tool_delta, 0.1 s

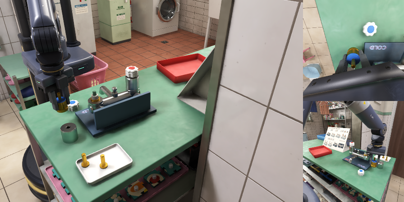R -304 470 722, 1 100 0, 61 -1 79, 35. Base. Camera 552, 0 54 84, 100 -1 0

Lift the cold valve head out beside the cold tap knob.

R507493521500500518466 B500500500
